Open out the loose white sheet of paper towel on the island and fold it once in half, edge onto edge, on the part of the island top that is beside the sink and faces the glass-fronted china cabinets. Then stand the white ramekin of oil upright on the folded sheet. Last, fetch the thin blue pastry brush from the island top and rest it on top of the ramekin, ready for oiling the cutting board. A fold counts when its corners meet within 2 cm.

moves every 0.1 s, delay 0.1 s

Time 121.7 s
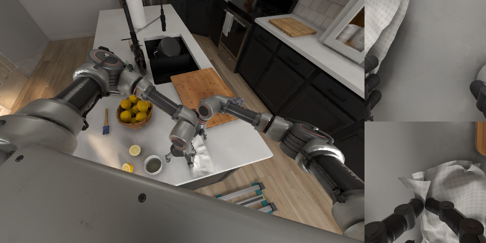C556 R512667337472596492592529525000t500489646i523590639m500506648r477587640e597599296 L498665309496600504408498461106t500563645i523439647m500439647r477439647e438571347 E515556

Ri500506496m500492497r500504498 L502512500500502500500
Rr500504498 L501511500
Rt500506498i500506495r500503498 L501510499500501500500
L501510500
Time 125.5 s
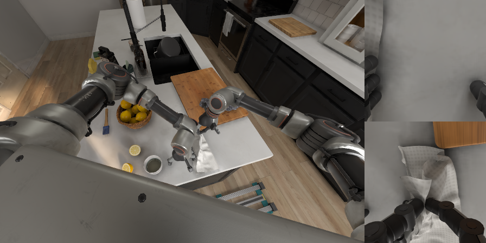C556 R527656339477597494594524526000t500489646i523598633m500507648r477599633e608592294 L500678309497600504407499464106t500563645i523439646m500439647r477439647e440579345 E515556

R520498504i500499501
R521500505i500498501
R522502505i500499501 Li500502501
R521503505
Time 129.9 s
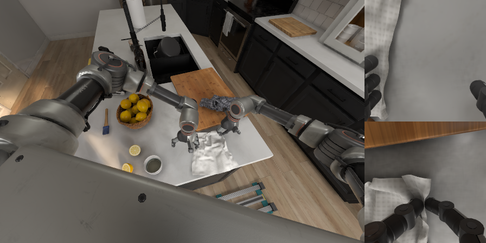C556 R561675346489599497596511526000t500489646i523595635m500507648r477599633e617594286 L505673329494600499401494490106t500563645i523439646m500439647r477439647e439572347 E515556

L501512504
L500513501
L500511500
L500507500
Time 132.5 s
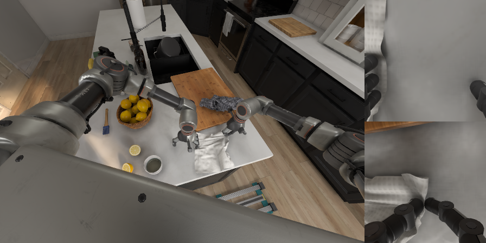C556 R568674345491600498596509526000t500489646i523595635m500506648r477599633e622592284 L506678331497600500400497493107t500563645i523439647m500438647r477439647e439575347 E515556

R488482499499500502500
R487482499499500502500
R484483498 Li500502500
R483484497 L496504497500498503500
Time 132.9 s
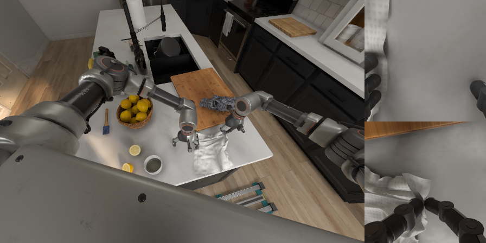C556 R563667345488599497596512526000t500489646i523595635m500506648r477599633e622590285 L506678331497600500400497493105t500563645i523439647m500441647r477439647e439575347 E515556

R481485497499500501500 L493504495500496503500m500501501
R480486497 L491504494500496503500m500501501r500502500
R479488496500500501500 L490504493500496503500i500503501m500501501
R478490496500500501500 L490504493500495503500r500503500
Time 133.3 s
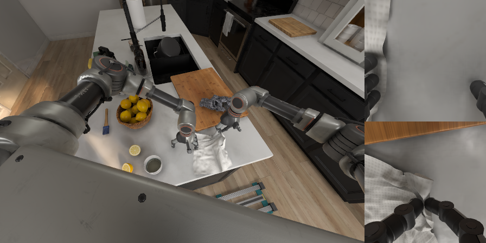C556 R554660343487599497596513526000t500489646i523595635m500506648r477599633e620588287 L504678329497600500401497488108t500563645i523438646m500438646r477438646e438575346 E515556

R478492496499500502500 L491504493499495503500m500504501
R478495497 L491504493499495503500
R479497497499499502500 L491504493500495502500i500505501m500505501
R478497497 L491504493500495502500
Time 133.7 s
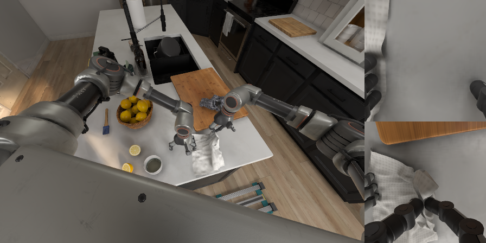C556 R544657341485599496595516526000t500489646i523595635m500506648r477599633e616589291 L500678326497600500402497479108t500563645i523437646m500437646r477440646e435575346 E515556

R478498497500500501500 L491503493499496503500m500505501
R479500497500501502500 L494503495499498503500i500505502m500505501r500501501
R481502497499500502500e490508502 Li500505502m500505501
R483503498499500503500 Lm500505501r500501501
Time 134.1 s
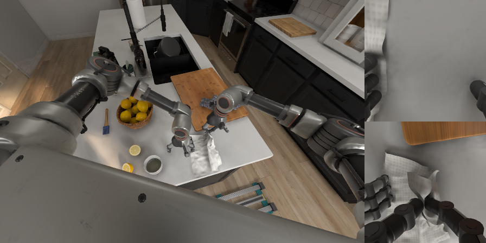C556 R535657340483598495595518526000t500489646i523595635m500506648r477599633e611591293 L498678324497600499403497476106t500563645i523438647m500439647r477439647e434575346 E515556

R485503499 Li500506501
R491502500500500502500 Lm500504501
hold
Lm500503501r500501500
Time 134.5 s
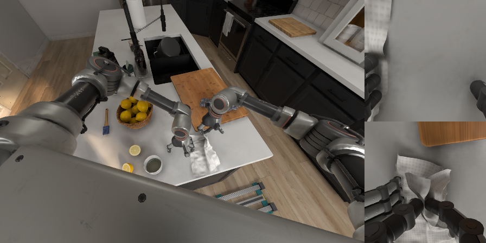C556 R530657339480598495594521526000t500489646i523595635m500506648r477599633e609592294 L498678324497600499403497476105t500563645i523439647m500440647r477440647e434575346 E515556

Lr500500499
Lr500500499
L498503499m500502500r500499500
L497497499
L497489498
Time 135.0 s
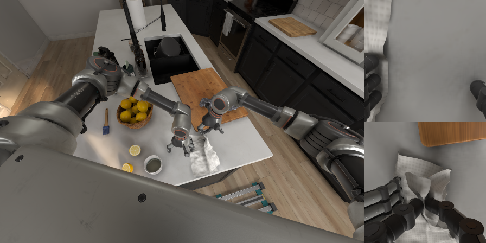C556 R530657339480598495594521526000t500489646i523595635m500506648r477599633e609592293 L498678324496600499403496476104t500563645i523442647m500441647r477439647e433575346 E515556

L500484491i500500499m500499500
L503484482i500497499m500498500
L506489470i500496499
L509496462m500498500
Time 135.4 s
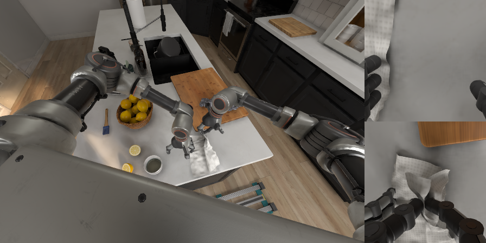C556 R530657339480598495594521526000t500489646i523595635m500506648r477599633e609592293 L498672318495600499403495476105t500563645i523441647m500440647r477439647e434572347 E515556

L510499459
L510500460500501500500
L508503468
L505507477
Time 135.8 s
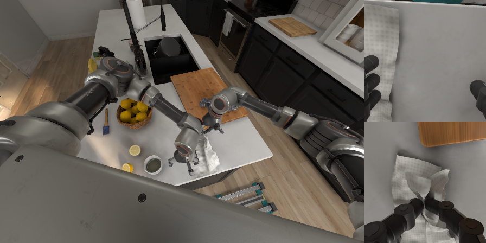C556 R530657339480598495594521526000t500489646i523595635m500506648r477599633e609592293 L503672300495600499403495477106t500563645i523440646m500439647r477439647e446577345 E515556

L502511487
R499501500 L500514494
R493502500500500498500 L500514498
R487504499500500497500 L500513500
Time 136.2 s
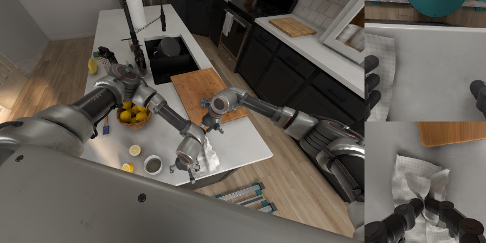C556 R530658339480598495594521526000t500489646i523595635m500506648r477599633e609592293 L503676296495600499403494477106t500563645i523440646m500439647r477439647e448581344 E515556

R485506499501500496500 L500508500
R484508499501500496500 L499505500
R485510500501500496500
R487512501501500496500
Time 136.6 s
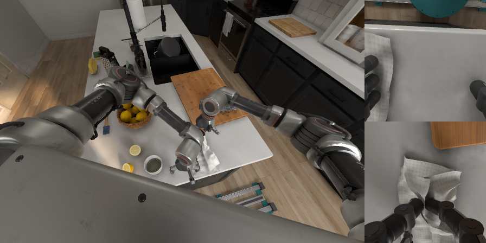C556 R523661339487599496596514526000t500489646i523595635m500506648r477599633e601593298 L504678296497600500403497476107t500563645i523439646m500438647r477438647e448583344 E515556

R489513501501500497500
R491514500501500498500 Lm500501500r500501500
R492515500501500498500 Li500499501
R493513500501500498500
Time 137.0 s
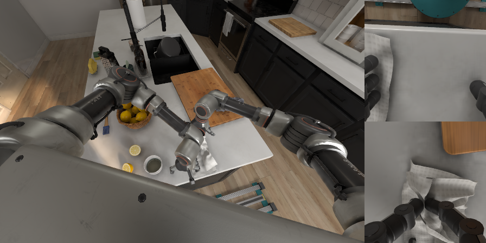C556 R518667339491600497596510526000t500489646i523595635m500506648r477599633e594595299 L503678296497600500403497476106t500563645i523439646m500439646r477439646e448583344 E515556

R496508501
Li500500501
hold
hold
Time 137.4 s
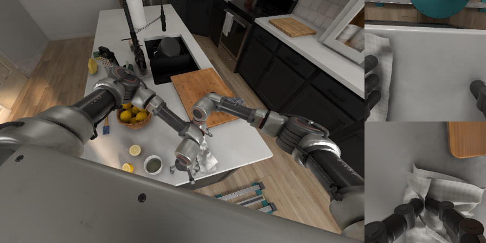C556 R517669339492600498596509526000t500489646i523595635m500506648r477599633e593596299 L504678296497600499403497476106t500563645i523439647m500439646r477439646e448582344 E515556

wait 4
Lm500501501
Lr500501501
R501504501500500499500
R501509501500500498500 Li500501500
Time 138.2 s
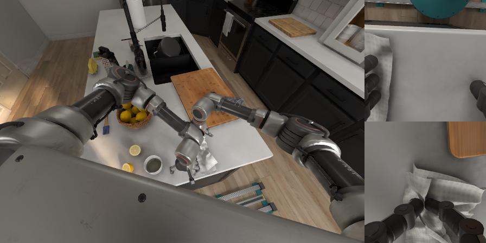C556 R517670339492600498596508526000t500489646i523595635m500506648r477599633e593596299 L504678296497600499403497476106t500563645i523439647m500439647r477439647e448583344 E515556

R501512501500500498500
R502513502501500498500 Lr500501500
R502513502501500497500
R501513501
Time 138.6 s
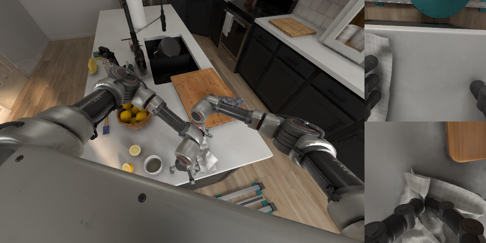C556 R518675340496600499596505526000t500489646i523595635m500506648r477599633e590598299 L504678296497600500403497476106t500563645i523439647m500439647r477439647e448582344 E515556

R501509501 Lm500501500
R501503501500500499500
hold
L499504501
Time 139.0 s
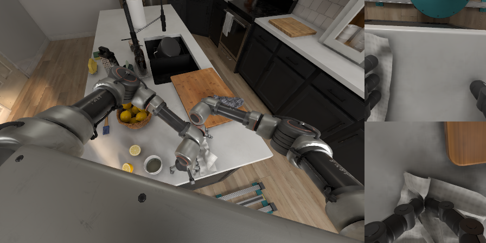C556 R518677340497600498596503526000t500489646i523595635m500506648r477599633e589598299 L504678296497600500403497476106t500563645i523439646m500439647r477439647e448583344 E515556

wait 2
Li500501501
Rt500504498i500501499m500494497
Rt500499499i500504497m500501498r500501499
Rt500494499i500507495m500508499r500503497
Rt500492499i500507495m500510499r500504496
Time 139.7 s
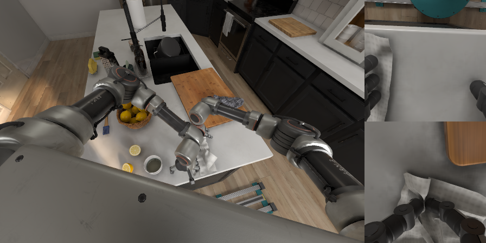C556 R518677340497600499596503526002t500488645i523599633m500508647r477598633e589598299 L503678296497600499403497477106t500563645i523439647m500439647r477439647e448582344 E515556

Rm500509500r500504496
Rt500496500
Ri500501499
hold
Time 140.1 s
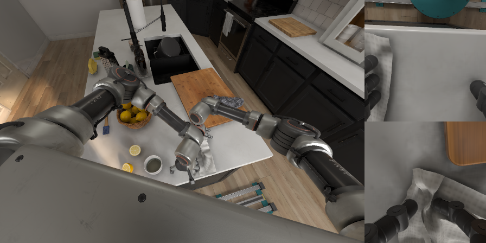C556 R518677340497600499596503526017t500482645i523601630m500517647r477598633e589598299 L503678296497600499403497477106t500563645i523439647m500439647r477439647e448582344 E515556

Li500502501
hold
Lm500502500
Lr500501500
hold
R500496500
R501488500500500501500
R501480501
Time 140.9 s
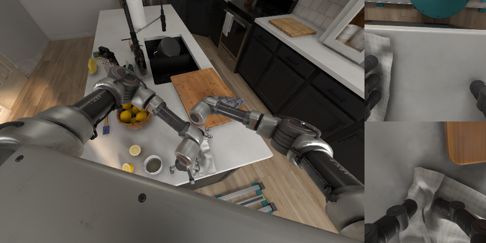C556 R518675340497600499596504526018t500481645i523601630m500517647r477598633e590597300 L504678296497600499403497477105t500563645i523439647m500440646r477439646e448582344 E515556

R501475501500499501500 Lm500500501
R504474499500499501500t500494500m500505500 Li500502500
R510476494500500502500t500489500m500511500
R518481489499500503500t500489500m500511500
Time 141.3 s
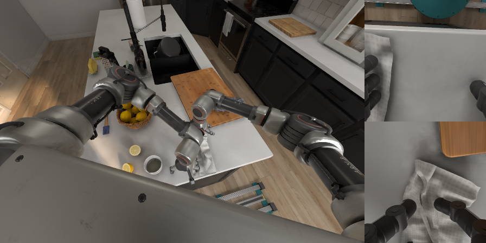C556 R520664339495600499596505527026t500477645i523601630m500521647r477598633e596592300 L504678296497600499403497477106t500563645i523439646m500439647r477439646e448583344 E515556

R527488482498500504500
R531493477498500504500
R532495475498500504500 Li500502501
R529497474498500504500
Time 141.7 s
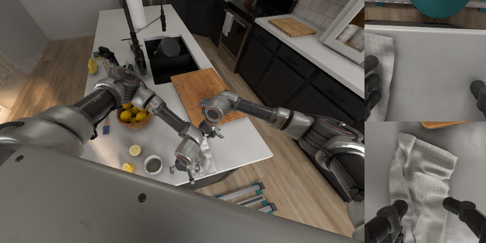C556 R531660331490599498596510527041t500470645i523601630m500529647r477598633e607591295 L503678296497600499403497477106t500563645i523439646m500439647r477439646e448582344 E515556

R525500472499500504500
R522503471499500503500 Lr500500501
R519504470 Lr500499500
R516504472498500501500
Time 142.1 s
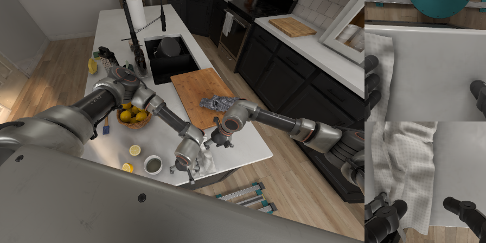C556 R542660316485599497595516526041t500470645i523601630m500529647r477598633e625592282 L503678296497600499403497476106t500563645i523439647m500439647r477439647e448582344 E515556

R512504477 Lm500500499
R508503485499500501500
Li500501501
R501501500
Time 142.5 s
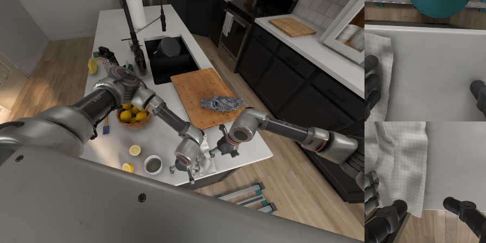C556 R546661309483599496595517526041t500470645i523601630m500529647r477598633e629592277 L503678296497600499403497476106t500563645i523439647m500439646r477439647e448583344 E515556

Lm500500501r500501500
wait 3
R501500501
hold
Li500501500
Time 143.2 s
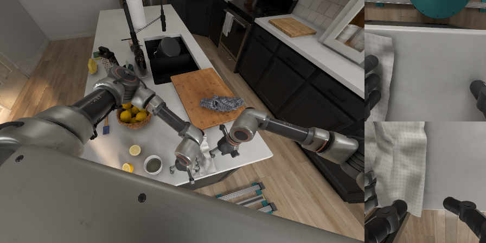C556 R546661309483599496595517526041t500470645i523601630m500529647r477598633e630592276 L503678296497600499403497477106t500563645i523439647m500439647r477439646e448582344 E515556

hold
Lm500499500
R500502500
R498508499
R496514497
R494515495
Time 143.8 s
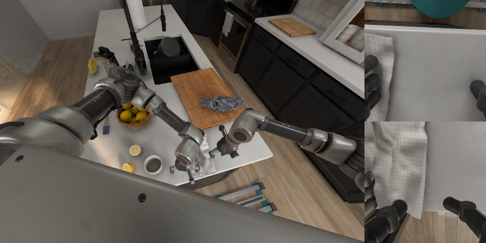C556 R545664309483599496595517526041t500470645i523601630m500529647r477598633e629593276 L503678296497600499403497477106t500563645i523439646m500439647r477439646e448582344 E515556

R492512494
R490507494
R488503494 L499503501
R488502494 L498496501
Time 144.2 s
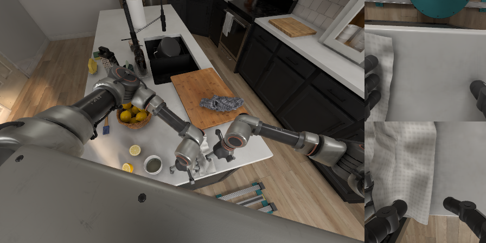C556 R540668306483599496595517526041t500470645i523601630m500529647r477598633e626596277 L503678296497600499403497477106t500563645i523439646m500439647r477439646e448582344 E515556

R488502494 L496487500
R488502493500500499500 L494477499
R487502492501500498500 L490471498i500499500m500501500
R487503491501500497500 L483470498
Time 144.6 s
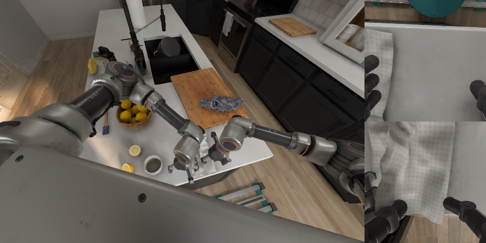C556 R535669303485599496595516526041t500470645i523601630m500529647r477598633e622598279 L500669296495600499403495477107t500563645i523440647m500438647r477439646e445577345 E515556

R487505491501500496500 L475472497t500503500i500497500m500498500r500497500
R488507492501500496500 L468476499t500506500i500493500m500494500r500493500
R488508492501500496500 L465481501t500506500i500494500r500494500
R489509493501500495500 L464487503500499500500
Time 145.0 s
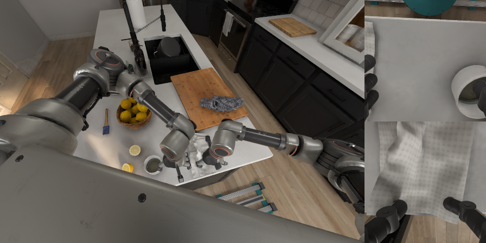C556 R530671300490599497596511526041t500470645i523601630m500529647r477598633e617601282 L490660295495600499403495477115t500567645i523434647m500434647r477434646e438570347 E515556

R491510494501500495500 L464491504
R493511495501500496500 L464493504500499500500
R496511496501500496500 L465495505500498499500e460484493
R497510498501500497500 L472496504e467486493
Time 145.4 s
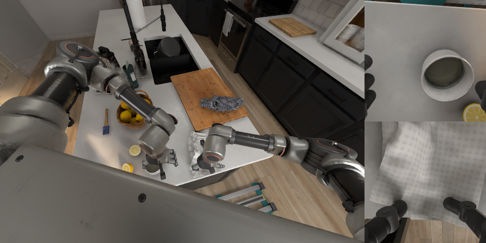C556 R527676297497600499596503526041t500470645i523601630m500529647r477598633e610604285 L472655297497600499403497475119t500569645i523432647m500433647r477432646e416562346 E515556

R498509499501500497500 L481497503e476492494
R499506499 L491499502
L497500501
hold
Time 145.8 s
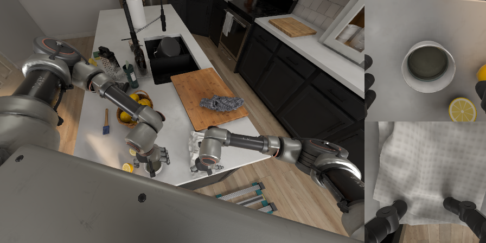C556 R526678297500600500596500526041t500470645i523601630m500529647r477598633e608605285 L467655298497600499403497474119t500569645i523432647m500433647r477432646e409560344 E515556

hold
hold
L500500500
R500500499
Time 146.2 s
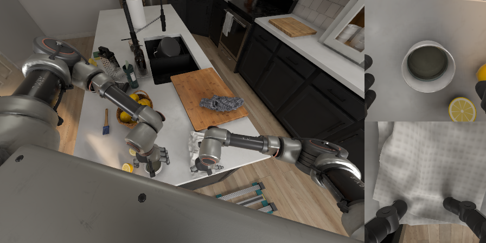C556 R526678297500600500596500526041t500470645i523601630m500529647r477598633e608605285 L467655298497600499403497474119t500569645i523432647m500433647r477432646e409560344 E515556

R500500499
hold
hold
L505500506500499500500t500494500i500505500m500505500r500506500
L511501514500497500500
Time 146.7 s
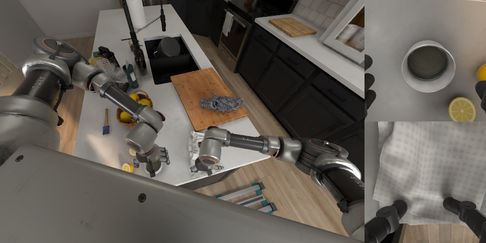C556 R526678296500600500596500526041t500470645i523601630m500529647r477598633e608606285 L467655299497600499404497474119t500569645i523432647m500433647r477433646e409559344 E515556

L518502523500495499500i500505500m500505500r500505500
L523502530500494499500t500500501i500499500m500501500r500501500
L526503534500494500500t500500501i500500501r500501500
L528504534500494500500t500498500i500501500m500501500
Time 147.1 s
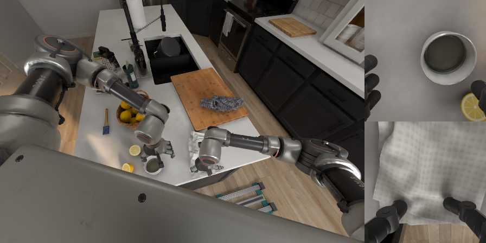C556 R526678296500600500596500526041t500470645i523601630m500529647r477598633e608606285 L475655309497600499406497467109t500565645i523437647m500438647r477439647e413558345 E515556

L527506532500495500500t500499500r500502500
L526508529501496500500t500499499i500500499r500500501
L526509526t500499500i500499500m500501500r500501500
L525510525i500501500r500499500
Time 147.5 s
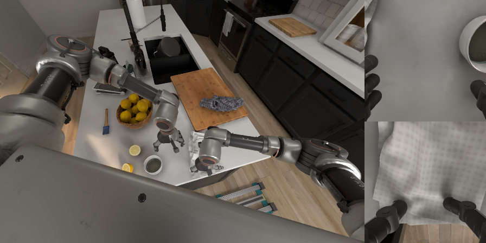C556 R526678296500600500596500526041t500470645i523601630m500529647r477598633e608606285 L486658321496600499408496461107t500564645i523438647m500439647r477440647e419560347 E515556

L525512524
L524512522r500499500
L519510517
L513507512
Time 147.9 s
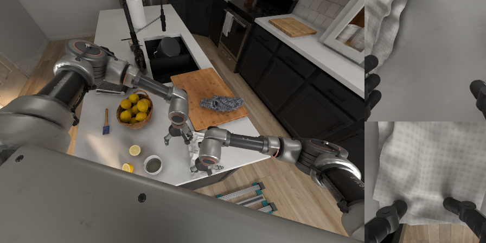C556 R526678296500600500596500526041t500470645i523601630m500529647r477598633e608606285 L497663332496600499408496460106t500563645i523439647m500439647r477439647e428564348 E515556

L507503506
hold
hold
hold
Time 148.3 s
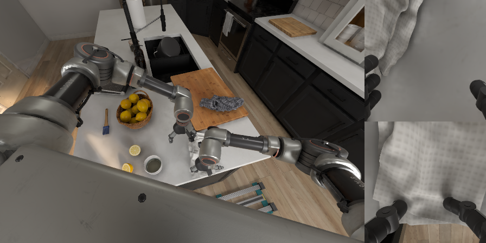C556 R526678296500600500596500526041t500470645i523601630m500529647r477598633e608606285 L501664335497600499408497460106t500563645i523439647m500439647r477439647e431565348 E515556

R499496501 L504506501500502500500
R498493503501500499500 L509511501499505500500
R497494508501500498500 L511514500499506500500
R495498512501500497500 L510516501500506500500
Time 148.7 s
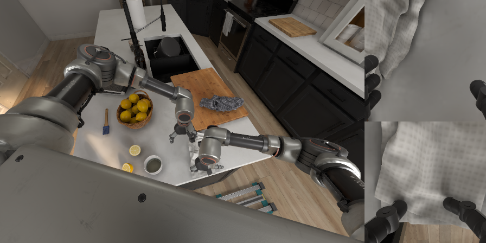C556 R526677297500600500596500526041t500470645i523601630m500529647r477598633e607605286 L502667335497600499407497463106t500563645i523439647m500439647r477439647e433567348 E515556

R495501512501500497500 L506515501
R495503509501500497500 L502513499
R497505504 L499512498
R499505501 L497511498
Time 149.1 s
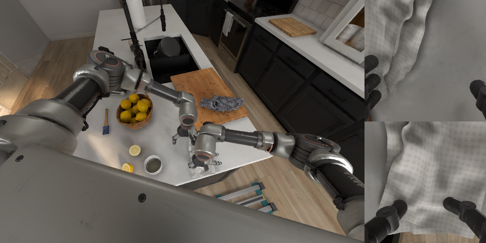C556 R524677301505600502596495526041t500470645i523601630m500529647r477598633e602604289 L505673335497600499405496468106t500563645i523439647m500439647r477439647e437571347 E515556

R501504500 L496511498
L497510499
L498506500
R500501500
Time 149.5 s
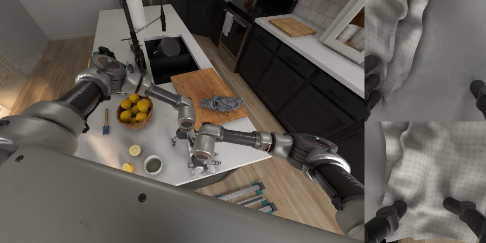C556 R524678302505600502596495526042t500469645i523601630m500529647r477598633e602605289 L504678334497600499405497468106t500563645i523439647m500439647r477439647e437574346 E515556

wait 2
L500502500r500501500
hold
R501501497 Lm500499500
R501501494
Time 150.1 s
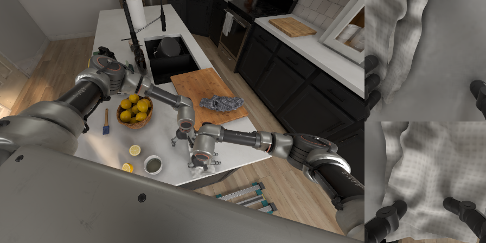C556 R524678302505600502596495526041t500470645i523601630m500529647r477598633e602605289 L504678334498600499405497468106t500563645i523439647m500439647r477439646e437575346 E515556

R501501492
R502501492
R502501492
R502501492
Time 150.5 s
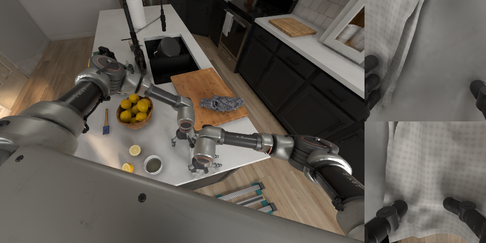C556 R524678298505600502596495526041t500470645i523601630m500529647r477598633e603605288 L504678334498600499405497468106t500563645i523439647m500439647r477438646e437575346 E515556

R502501492
R502500492
R502500492 Lr500502501
R501501493
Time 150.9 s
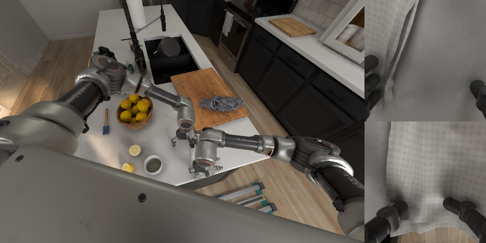C556 R525678295505600502596495526041t500470645i523601630m500529647r477598633e604606287 L504678334498600499405497469106t500563645i523439647m500439647r477439646e437575346 E515556

R501501495t500499501
hold
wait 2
R500500500t500498500 Li500500499r500502500
R500495500 L500496501e502495501
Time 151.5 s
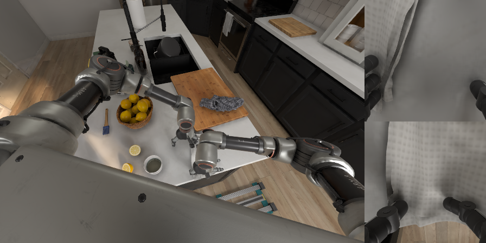C556 R525678294505600502596495526041t500470645i523601630m500529647r477598633e604606287 L504678334498600499405498469106t500563645i523439647m500439647r477439647e437575346 E515556

R500489501 L499490500e500491502
R500485504 L498485500r500501500e497490502
R501485507502500501500t500501500 L496484500i500500501r500499500e495489502
R502489511504500502500 L491488499501501501500
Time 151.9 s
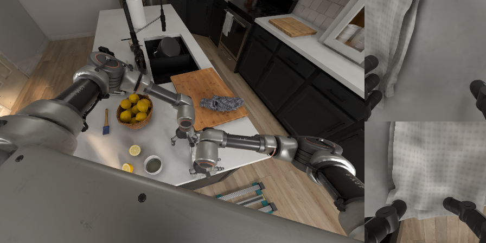C556 R525673295505600502596495526042t500469645i523601630m500529647r477598633e605604288 L503674334497600499405497468107t500563645i523439646m500439647r477440647e435570347 E515556

R502494515505500502500 L486493498503501502500
R503497515504500502500 L486496497503500502500
R502498513504500502500 L488497498502500501500
R501499507 L493498499
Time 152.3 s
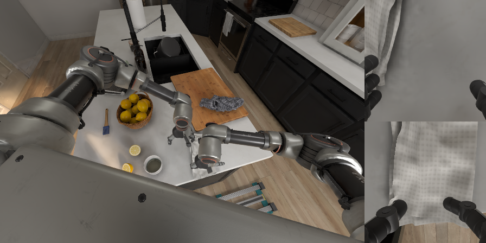C556 R526671301502600509597496526041t500470645i523601630m500529647r477598633e608601288 L498671334495600503405496469107t500563645i523439647m500439647r477439647e432567348 E515556

R500500502
L500500500
hold
R500501499 L500501500
R497504497 L500505499501499500500
